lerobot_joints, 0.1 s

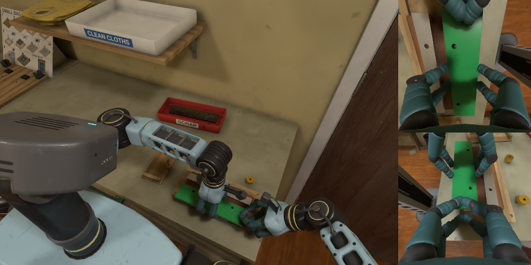R joints 45 106 -60 131 -42 56 -171, 321 -235 862, 3 72 -69, 100 -5 0, 0, tips 19 -8 132, 19 1 128, -19 4 130, -19 -6 130. L joints 87 -6 -84 93 -93 96 -84, 323 -128 861, 0 -1 -100, -100 5 0, 47, tips 18 29 130, 19 -34 131, -19 -33 131, -19 30 131. Torso joints 572. Base. Camera -8 -245 1538, 63 29 -72, 40 -91 -2
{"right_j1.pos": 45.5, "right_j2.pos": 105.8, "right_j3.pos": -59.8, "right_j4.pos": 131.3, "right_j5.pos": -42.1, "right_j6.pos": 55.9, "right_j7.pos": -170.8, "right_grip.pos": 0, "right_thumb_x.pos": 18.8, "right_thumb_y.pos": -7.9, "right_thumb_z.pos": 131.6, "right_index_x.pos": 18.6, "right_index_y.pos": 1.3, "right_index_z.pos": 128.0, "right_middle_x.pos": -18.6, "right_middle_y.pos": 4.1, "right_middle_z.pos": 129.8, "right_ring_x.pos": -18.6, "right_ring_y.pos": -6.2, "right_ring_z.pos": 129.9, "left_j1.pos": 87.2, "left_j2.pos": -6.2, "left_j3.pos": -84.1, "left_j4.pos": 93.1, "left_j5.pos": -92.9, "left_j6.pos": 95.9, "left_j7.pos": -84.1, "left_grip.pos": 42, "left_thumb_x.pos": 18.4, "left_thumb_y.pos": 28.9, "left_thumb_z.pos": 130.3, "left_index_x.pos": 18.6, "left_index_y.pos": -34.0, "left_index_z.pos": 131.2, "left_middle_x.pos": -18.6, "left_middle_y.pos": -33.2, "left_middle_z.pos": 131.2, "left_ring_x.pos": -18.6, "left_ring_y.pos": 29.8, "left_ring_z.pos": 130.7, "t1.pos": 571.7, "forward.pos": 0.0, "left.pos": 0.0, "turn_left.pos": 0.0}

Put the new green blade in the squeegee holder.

{"right_j1.pos": 45.4, "right_j2.pos": 105.4, "right_j3.pos": -59.5, "right_j4.pos": 131.6, "right_j5.pos": -42.6, "right_j6.pos": 55.6, "right_j7.pos": -170.2, "right_grip.pos": 0, "right_thumb_x.pos": 18.7, "right_thumb_y.pos": 8.3, "right_thumb_z.pos": 123.7, "right_index_x.pos": 18.6, "right_index_y.pos": -12.5, "right_index_z.pos": 120.4, "right_middle_x.pos": -18.6, "right_middle_y.pos": -13.1, "right_middle_z.pos": 120.0, "right_ring_x.pos": -18.6, "right_ring_y.pos": 11.6, "right_ring_z.pos": 120.0, "left_j1.pos": 86.8, "left_j2.pos": -6.2, "left_j3.pos": -84.6, "left_j4.pos": 92.9, "left_j5.pos": -93.2, "left_j6.pos": 95.5, "left_j7.pos": -84.9, "left_grip.pos": 28, "left_thumb_x.pos": 18.4, "left_thumb_y.pos": 11.5, "left_thumb_z.pos": 125.7, "left_index_x.pos": 18.6, "left_index_y.pos": -2.0, "left_index_z.pos": 121.6, "left_middle_x.pos": -18.6, "left_middle_y.pos": -1.2, "left_middle_z.pos": 121.2, "left_ring_x.pos": -18.6, "left_ring_y.pos": 1.5, "left_ring_z.pos": 121.2, "t1.pos": 571.7, "forward.pos": 0.0, "left.pos": -0.1, "turn_left.pos": 0.0}
